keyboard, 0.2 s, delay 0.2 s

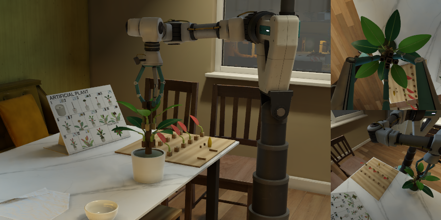R -50 383 1835, 0 100 -2, -29 2 96, 41, tips 0 -25 199, 25 14 199, -22 14 199. Base. Camera 698, 0 22 98, 100 -1 0

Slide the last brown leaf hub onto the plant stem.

> f9 s1 k1 x15
